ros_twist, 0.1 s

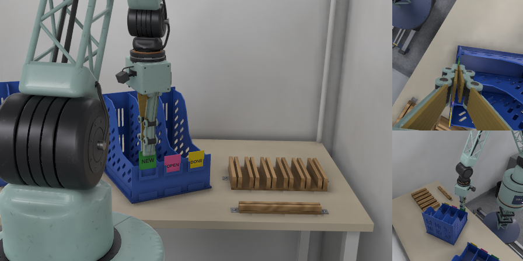R 292 -553 160, 0 0 -100, 88 -48 0, 0. Base. Camera -585 537 693, 52 -79 -33, -83 -56 3

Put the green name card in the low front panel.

twist: {linear: {x: -0.003, y: -0.002, z: -0.039}, angular: {x: 0.00, y: 0.00, z: 0.00}}
gripper: {position: 0.000}
cmd_vel: {linear: {x: 0.000, y: 0.000}, angular: {z: 0.00}}
